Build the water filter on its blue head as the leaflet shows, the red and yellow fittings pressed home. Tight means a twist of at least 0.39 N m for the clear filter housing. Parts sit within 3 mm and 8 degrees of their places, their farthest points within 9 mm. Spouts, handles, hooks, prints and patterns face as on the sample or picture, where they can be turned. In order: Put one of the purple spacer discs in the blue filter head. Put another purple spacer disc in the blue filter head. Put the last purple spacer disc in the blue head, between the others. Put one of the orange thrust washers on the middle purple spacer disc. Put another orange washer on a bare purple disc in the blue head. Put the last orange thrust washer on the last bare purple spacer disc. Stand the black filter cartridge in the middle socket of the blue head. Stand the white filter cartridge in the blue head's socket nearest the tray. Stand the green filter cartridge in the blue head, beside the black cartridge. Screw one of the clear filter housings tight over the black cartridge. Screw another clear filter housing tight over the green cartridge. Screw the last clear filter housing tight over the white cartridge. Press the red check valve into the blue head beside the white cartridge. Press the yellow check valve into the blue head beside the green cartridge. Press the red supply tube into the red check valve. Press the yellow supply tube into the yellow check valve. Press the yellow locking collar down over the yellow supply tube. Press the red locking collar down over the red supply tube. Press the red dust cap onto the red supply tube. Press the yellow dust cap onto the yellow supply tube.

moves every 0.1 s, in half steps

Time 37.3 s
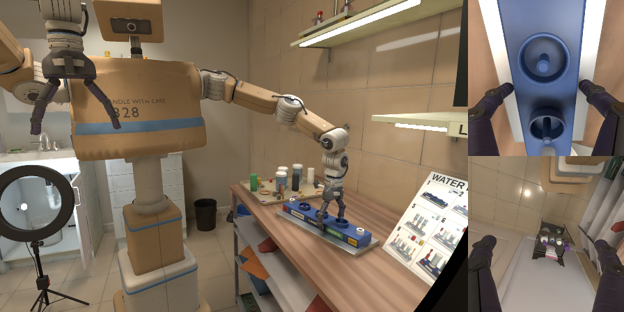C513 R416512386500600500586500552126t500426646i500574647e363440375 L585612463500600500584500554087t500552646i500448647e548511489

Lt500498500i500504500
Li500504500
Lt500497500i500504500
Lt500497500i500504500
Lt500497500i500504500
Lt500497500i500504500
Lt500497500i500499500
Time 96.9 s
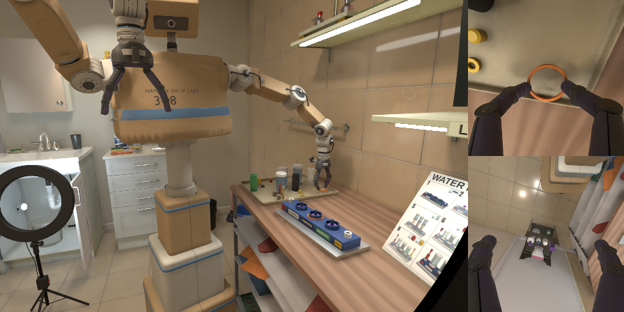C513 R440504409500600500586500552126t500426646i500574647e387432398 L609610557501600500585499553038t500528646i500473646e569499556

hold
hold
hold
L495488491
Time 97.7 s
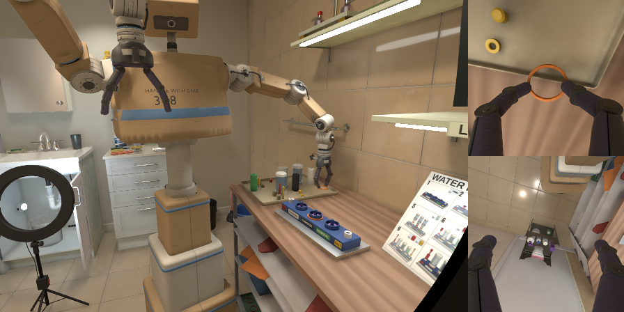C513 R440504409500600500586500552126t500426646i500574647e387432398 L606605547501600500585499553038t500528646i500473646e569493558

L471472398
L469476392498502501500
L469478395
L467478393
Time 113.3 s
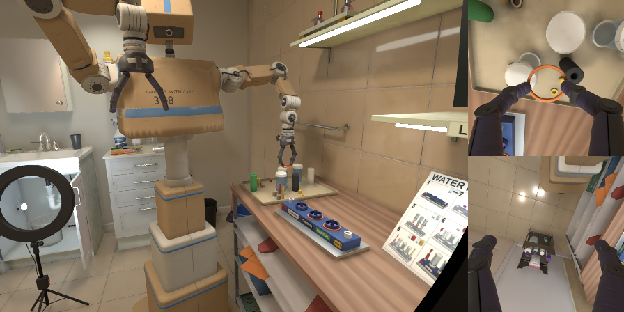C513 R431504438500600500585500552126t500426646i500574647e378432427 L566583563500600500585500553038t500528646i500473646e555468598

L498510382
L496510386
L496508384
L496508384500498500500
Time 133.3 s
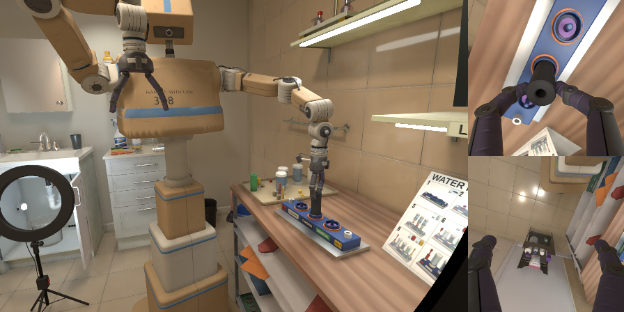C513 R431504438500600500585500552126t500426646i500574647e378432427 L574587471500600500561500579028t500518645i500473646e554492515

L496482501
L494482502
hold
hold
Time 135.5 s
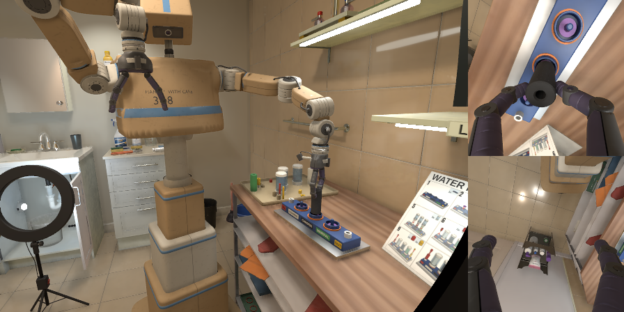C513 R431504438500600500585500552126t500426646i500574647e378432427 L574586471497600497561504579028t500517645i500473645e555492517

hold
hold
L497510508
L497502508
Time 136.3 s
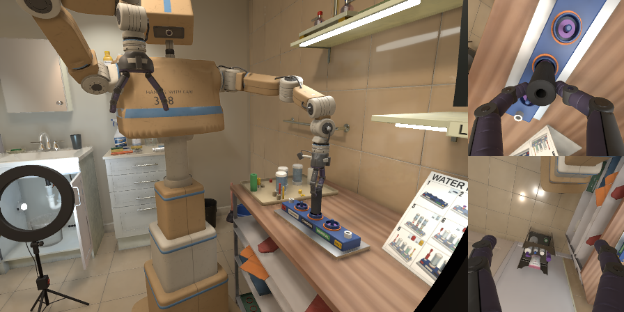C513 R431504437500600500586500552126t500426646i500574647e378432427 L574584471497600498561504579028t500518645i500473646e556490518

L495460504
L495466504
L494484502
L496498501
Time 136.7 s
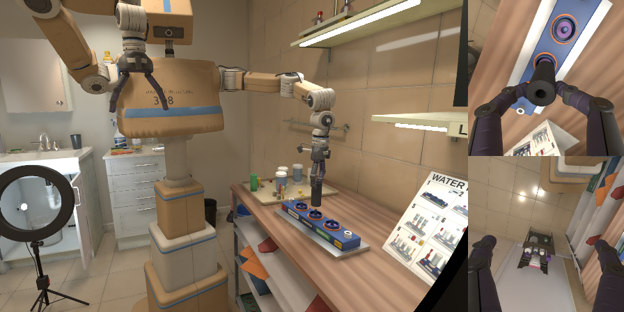C513 R431504438500600500585500552126t500426646i500574647e378432427 L574578472497600497561504579028t500518645i500473646e558487519

hold
hold
L497500503497500500500
L497506503496500501500
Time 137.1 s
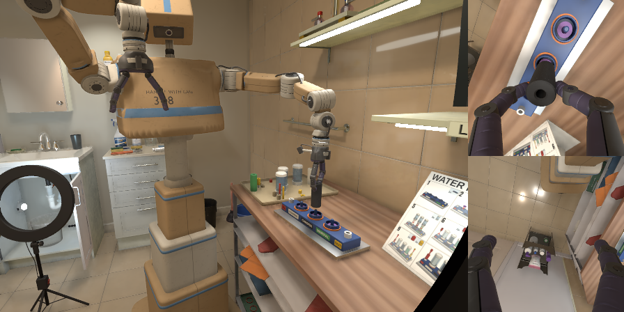C513 R431504438500600500585500552126t500426646i500574647e378432427 L574579472497600497561504579028t500518645i500473646e558487520

L497514503t500469483i500546477
L497518503
L496520501
L496522501
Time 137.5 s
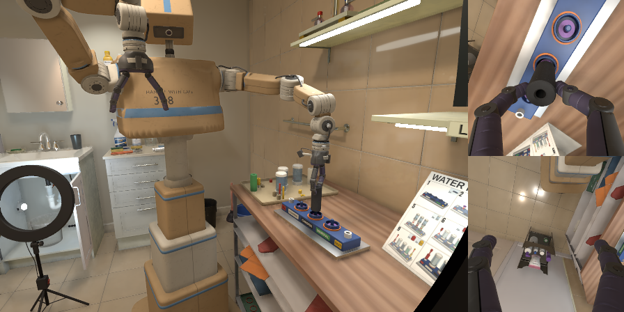C513 R431504438500600500585500552126t500426646i500574647e378432427 L574583471496600496561506579028t500517645i500473646e557490519

L497522503
L497528505
L497526505
hold
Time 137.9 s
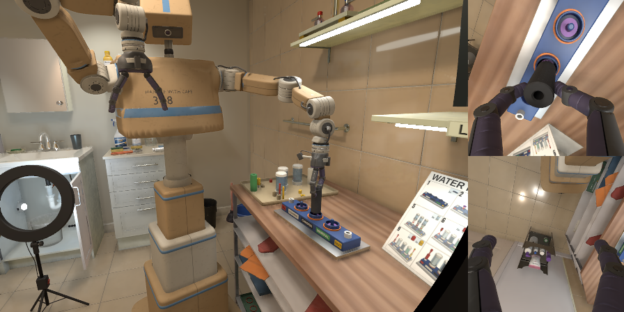C513 R430504438500600500585500552126t500426646i500574647e378432427 L574585471496600495561506579028t500516644i500471646e556491518

hold
hold
L499520511
L499522514
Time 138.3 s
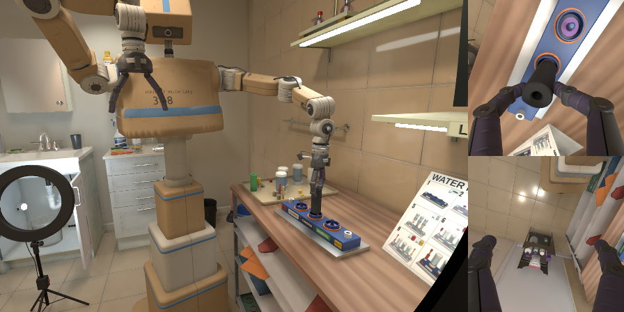C513 R431504437500600500585500552126t500426646i500574647e378432427 L574585471496600495561506579028t500514643i500470646e556492518

L500524516t500473486i500549476
L499526514
hold
hold
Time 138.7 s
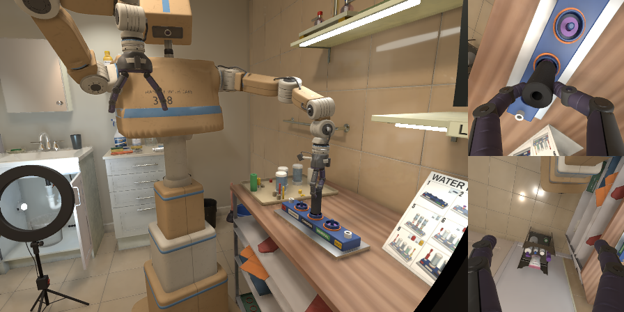C513 R430504437500600500585500552126t500426646i500574647e378432427 L574586471496600494561507579028t500514643i500470646e556492518

hold
L499524511
L501526513
L499528514
L498530513
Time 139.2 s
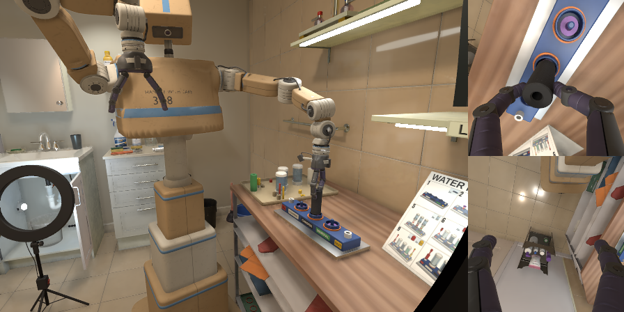C513 R430504437500600500585500552126t500426646i500574647e378432427 L575587471496600494561507579028t500514643i500470646e556493518

L498530513
L498530513
L498528513
L498528513
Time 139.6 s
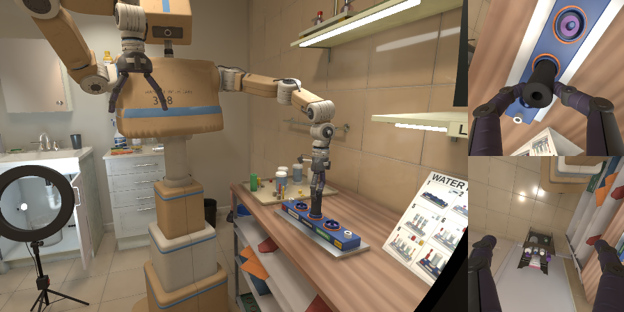C513 R430504437500600500585500552126t500426646i500574647e378432427 L575589471496600494561507579028t500514643i500470646e555494518

hold
hold
hold
L496516511
L495508510
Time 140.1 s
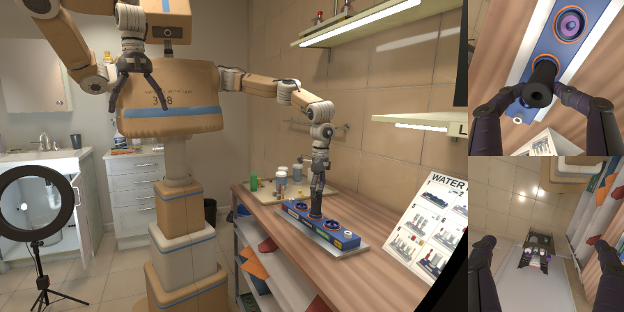C513 R430504437500600500585500552126t500426646i500574647e378432427 L575589471496600494561507579028t500515643i500470646e555494517

L494500505
L493492504
L494490505
L494486505
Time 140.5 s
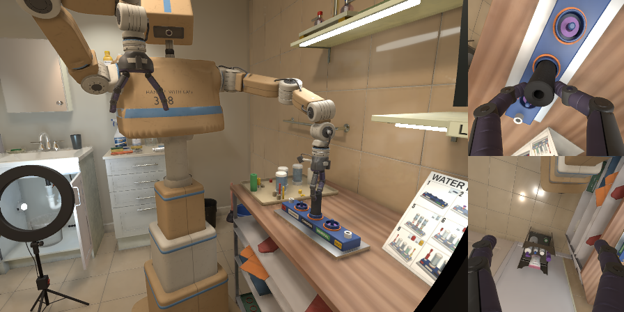C513 R431504437500600500586500552126t500426646i500574647e378432427 L574588471496600496561506579028t500516644i500471646e556493518

L497484505
L498482504t500470483i500546476
hold
L495486504
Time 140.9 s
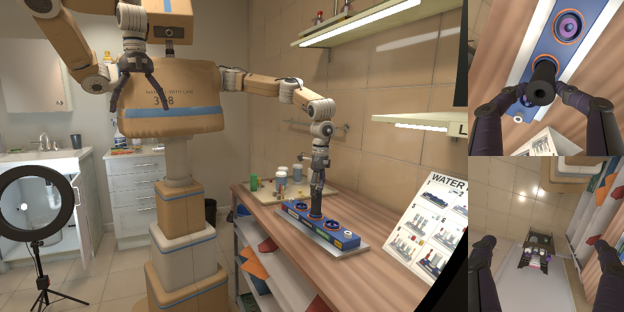C513 R431504438500600500586500552126t500426646i500574647e378432427 L574587471496600496561506579028t500517645i500472646e556492518

hold
hold
L497496503
L498502504
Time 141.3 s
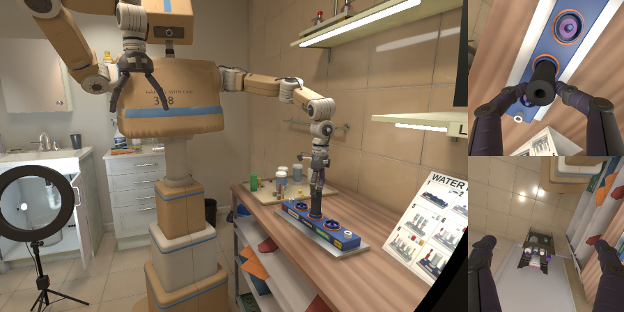C513 R431504438500600500585500552126t500426646i500574647e378432427 L574587471496600496561506579028t500517645i500472646e556492519

L497506505
L498512507
L499518508
L499522508
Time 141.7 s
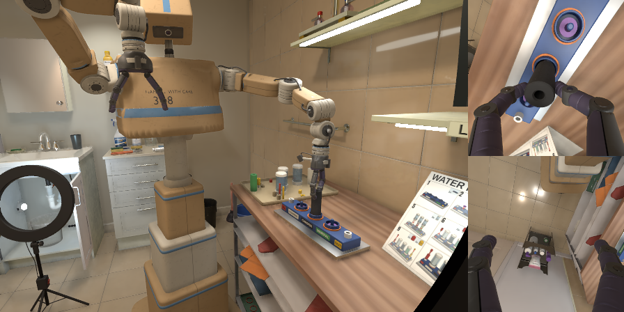C513 R431504438500600500585500552126t500426646i500574647e378432427 L575587471496600495561506579028t500516644i500471646e556493518

L498526510
L498528510t500472485i500548476
L498532510
L496532511
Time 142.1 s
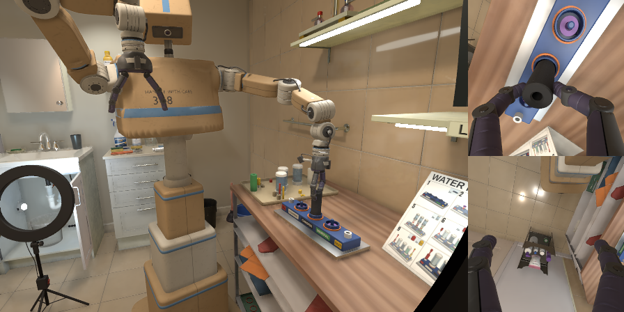C513 R430504437500600500585500552126t500426646i500574647e378432427 L575588471496600494561507579028t500514643i500470645e555494518

hold
hold
L495524515
L496524517
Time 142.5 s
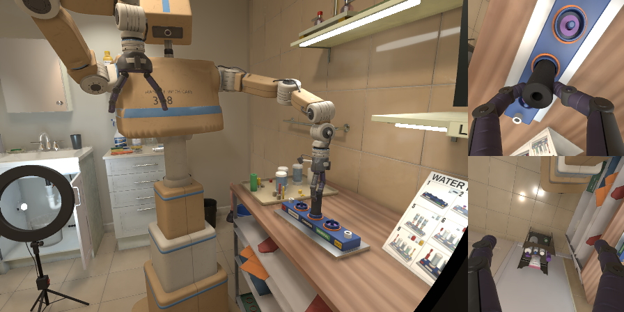C513 R430504437500600500585500552126t500426646i500574647e378432427 L575589471496600494561507579028t500514643i500470645e555494518

L496524520
L496524520
hold
hold
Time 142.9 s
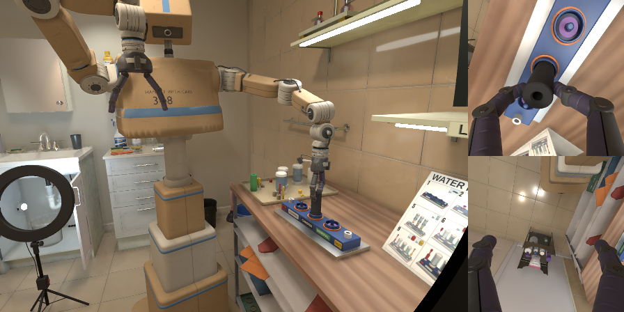C513 R430504437500600500586500552126t500426646i500574647e378432427 L575589472496600494561508579028t500514643i500470645e556494519

hold
L496516511
L495508507
L495500504
L494494500t500479490i500538485
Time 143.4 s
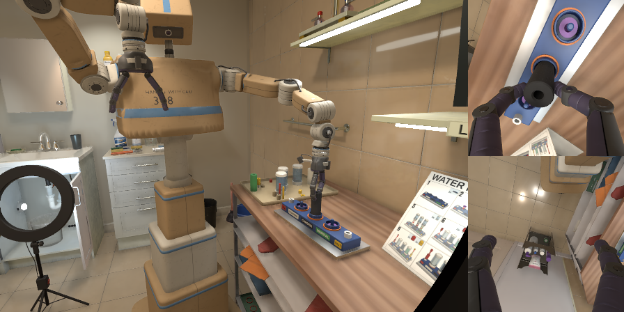C513 R431504437500600500585500552126t500426646i500574647e378432427 L575589472496600495561507579028t500515644i500471645e556494519

Lt500492497i500514497
L496496501t500500499i500499500
Lt500502499i500497500
Lt500503499i500495500
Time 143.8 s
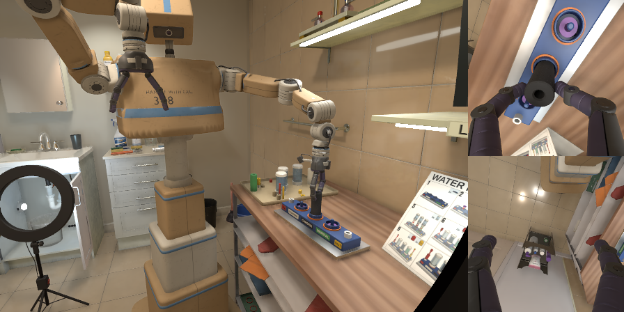C513 R431504438500600500585500552126t500426646i500574647e378432427 L575588471496600496561506579034t500519644i500468646e555493518

Lt500516501i500491501
Lt500519502
Lt500514502i500498501
Lt500505501i500503500
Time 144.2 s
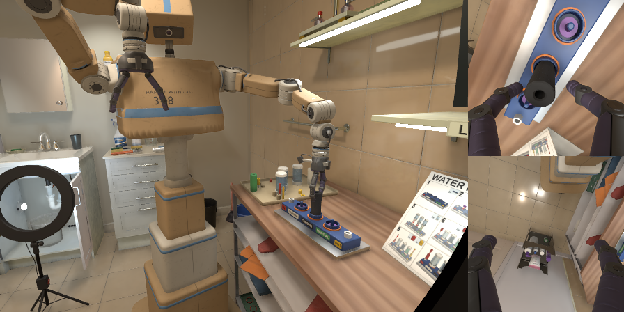C513 R431504438500600500585500552126t500426646i500574647e378432427 L575588471496600496561506579057t500536646i500462647e555494518

hold
Lt500499500i500503500
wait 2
L497484503
L497468505i500501500e507476502
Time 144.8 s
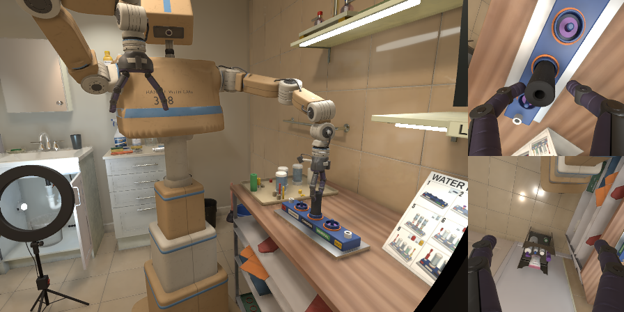C513 R431504438500600500585500552126t500426646i500574647e378432427 L575588471496600496561506579053t500535646i500465647e556493518

L499450514t500494499i500508499
L502442530t500499500i500501500
L512458562t500493499i500511498
L520482592t500501500i500498500
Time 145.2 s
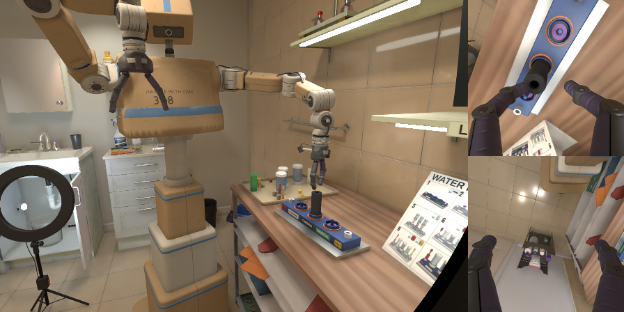C513 R431504437500600500585500552126t500426646i500574647e378432427 L576578477497600496561505579046t500532646i500469646e561486526

L525498611502500499500
L527504615t500503501
L527506615
L525504614
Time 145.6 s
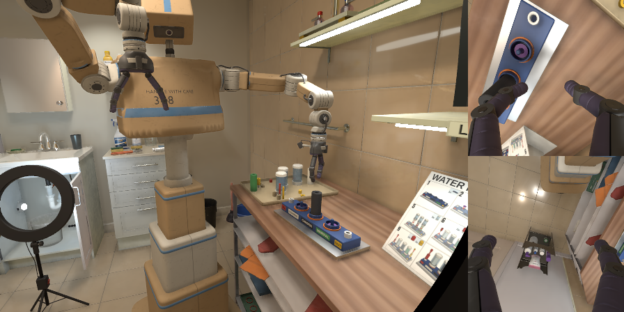C513 R431504438500600500585500552126t500426646i500574647e378432427 L582579500497600496561505579048t500533646i500468646e568485548

L524504615503502500500
L524506612
L525506611502500499500
L525504611502500499500
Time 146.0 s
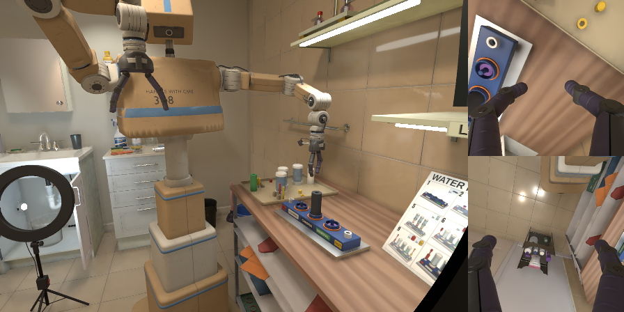C513 R431504438500600500585500552126t500426646i500574647e378432427 L588581523498600497561504579049t500533646i500468646e568484567

L525504614
L525504614502500499500
L527504612
L525504611503500497500
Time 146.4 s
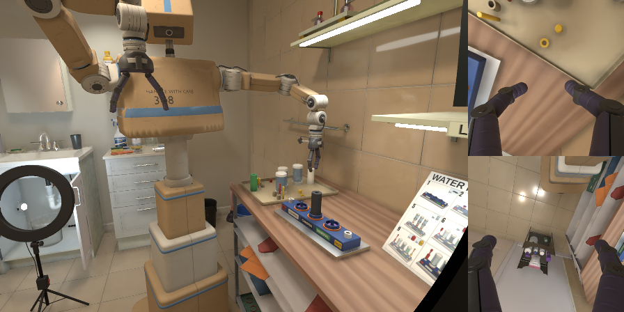C513 R431504438500600500585500552126t500426646i500574647e378432427 L593582543498600498562503579049t500533646i500468646e564483582

L527506612
L527506612
L525504611
L525504614500500497500
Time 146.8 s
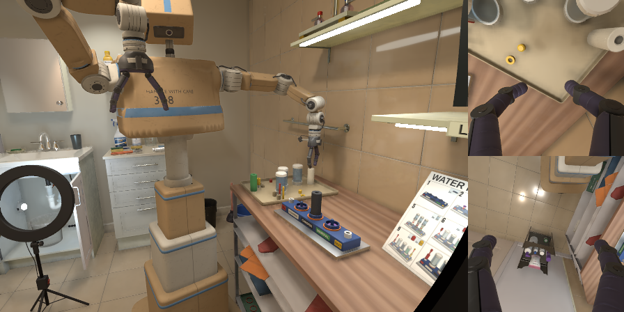C513 R431504438500600500585500552126t500426646i500574647e378432427 L599584566499600499562502579049t500533646i500468646e560482590

L525504611
L524506609503500497500
L522510595
L518516575
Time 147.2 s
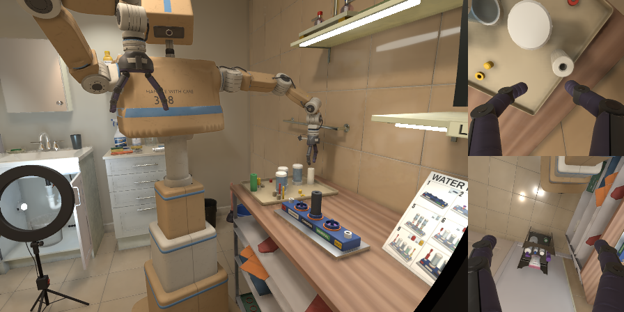C513 R431504438500600500585500552126t500426646i500574647e378432427 L604586589499600499562501579049t500533646i500468646e559483592

L510520545
L500524518
L497514503500500497500
L496504498
